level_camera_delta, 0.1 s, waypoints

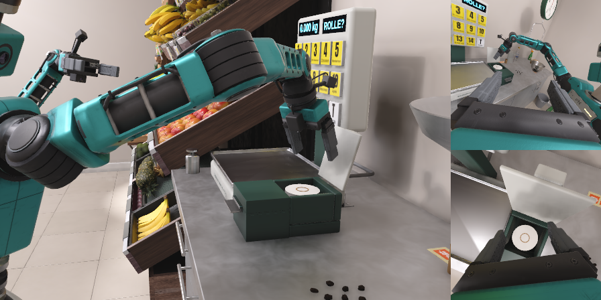R 202 219 886, 31 92 25, 67 -2 -74, 85. L -338 42 1084, 75 7 -65, -63 -18 -75, 94. Camera 399, 0 24 97, 100 0 0

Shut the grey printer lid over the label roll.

R524456506506523491471 L500500500
